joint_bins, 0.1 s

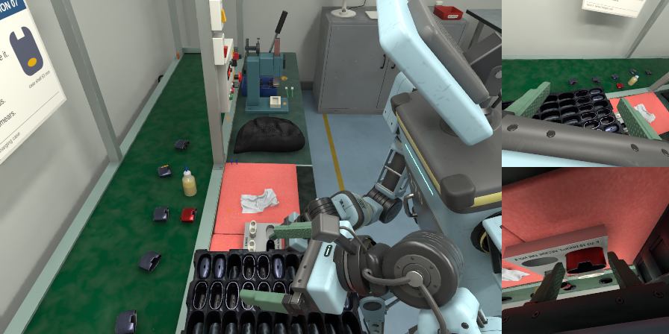R joints 27 -5 -37 115 -25 -88 31, 457 -45 51, 63 -2 -77, 2 100 -1, 71. L joints 85 69 -24 133 75 -76 -145, 478 277 452, 80 -34 -50, -38 -92 1, 110. Torso joints 438. Base. Camera 482 557 864, 5 -77 -64, -100 -5 -2

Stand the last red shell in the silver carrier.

129 127 127 134 128 121 124 164 128 128 128 128 128 128 128 255 128 128 128 128
